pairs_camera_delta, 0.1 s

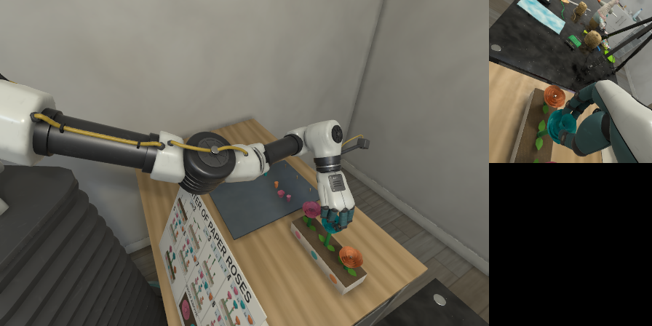R 241 147 618, 5 77 63, 17 62 -77, 20, tips 15 29 124, 24 64 126, 6 65 125, -10 40 66, -21 39 59. Base. Camera 697, -5 -77 -63

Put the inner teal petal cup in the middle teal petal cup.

position x=+0 y=+0 z=+1 grip=-1 thumb thumb_x=+0 thumb_y=+0 thumb_z=+0 index index_x=+0 index_y=-1 index_z=+0 middle middle_x=+0 middle_y=+0 middle_z=+0 ring ring_x=+0 ring_y=+0 ring_z=+0 little little_x=+0 little_y=+0 little_z=+0 | base forward=+0 left=+0 turn_left=+0.0
